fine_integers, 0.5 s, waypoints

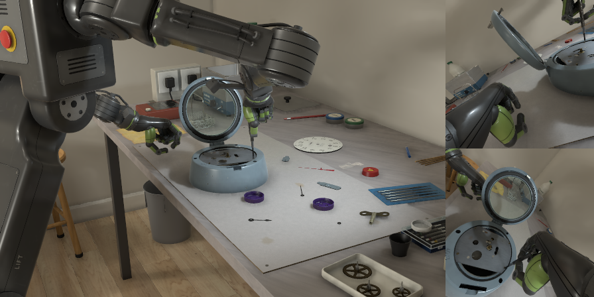R 461 -209 119, 10 2 -99, 77 63 9, 0, tips 18 36 106, 19 53 108, 7 45 63, -10 43 55, -22 42 51. L 449 78 26, 22 -29 -93, -91 29 -31, 3, tips 17 -34 107, 18 -60 107, 6 -43 74, -10 -40 66, -21 -39 59. Base. Camera -620 -997 554, 73 60 -33, 62 -78 -4
46101,-20890,11937,13215,27560,963,0,1797,3609,10574,1881,5342,10816,657,4489,6297,-977,4309,5550,-2178,4203,5093,44941,7764,2598,-17692,25113,-5847,261,1744,-3389,10661,1831,-5964,10737,610,-4338,7415,-1002,-4021,6617,-2142,-3927,5941,0,0,0

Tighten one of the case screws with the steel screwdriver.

46207,-21070,11829,17611,24813,669,0,2005,4810,9894,2182,4142,10102,657,4489,6306,-987,4323,5524,-2142,4205,5098,44960,7788,2577,-17698,25115,-5844,289,1731,-3370,10672,1816,-5985,10745,597,-4328,7343,-1005,-4022,6624,-2110,-3931,5949,3,8,-2
